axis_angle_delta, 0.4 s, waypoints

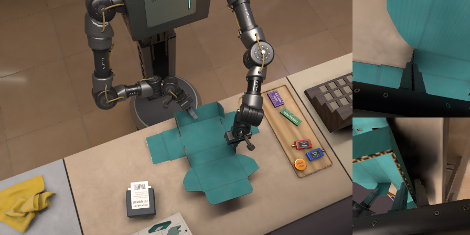R 423 2 890, 62 36 -70, -77 9 -63, 17. L 641 109 921, 11 -2 -99, -11 -99 1, 2. Base. Camera 933 -322 2251, -36 16 -92, 39 92 1

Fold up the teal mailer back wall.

right position: 1.6 -0.3 -0.1; rotation: 0.10 0.99 0.02 14.7; gripper: 1.4
left position: -0.1 0.0 0.0; rotation: 0.34 0.43 -0.83 0.3; gripper: 0.0
base: 0.0 0.0 0.0
